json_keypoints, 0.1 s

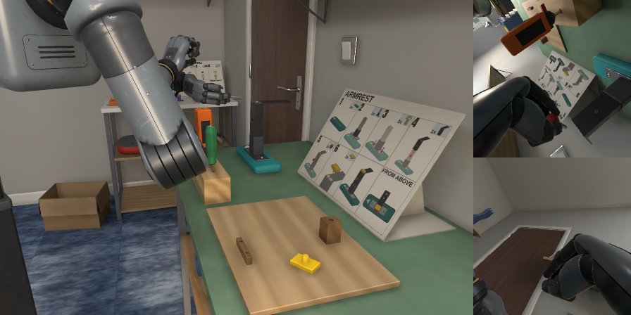R 480 35 366, 95 27 -19, 17 7 98, 3, tips 17 33 124, 24 51 125, 6 54 125, -13 40 67. L 602 27 234, 89 -44 -15, 46 87 17, 11, tips 17 -33 123, 25 -59 125, 6 -62 124, -14 -43 56. Camera -183 -768 400, 69 65 -32, 69 -73 -1
{"right": {"points": [366.8, 2.5, 388.4, 478.2, 33.9, 354.7, 482.2, 35.5, 377.3], "thumb": [17.2, 33.3, 123.9], "index": [23.8, 51.3, 124.6], "middle": [5.6, 54.2, 125.1], "ring": [-13.1, 40.3, 66.8]}, "left": {"points": [495.7, 80.4, 251.9, 609.1, 40.9, 237.1, 594.8, 14.0, 231.8], "thumb": [17.3, -33.2, 122.7], "index": [24.6, -59.2, 124.6], "middle": [5.6, -62.0, 124.2], "ring": [-13.6, -43.1, 55.9]}}

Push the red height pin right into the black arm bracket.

{"right": {"points": [399.9, -4.8, 401.1, 505.3, 24.8, 351.0, 511.8, 27.1, 370.3], "thumb": [17.2, 39.3, 123.9], "index": [24.3, 51.6, 124.4], "middle": [5.6, 51.8, 125.0], "ring": [-13.1, 40.4, 66.9]}, "left": {"points": [504.8, 87.3, 190.1, 613.8, 36.3, 187.1, 604.0, 19.5, 182.5], "thumb": [23.1, -68.0, 104.8], "index": [22.9, -39.3, 115.4], "middle": [5.6, -42.3, 114.2], "ring": [-13.5, -43.2, 55.8]}}
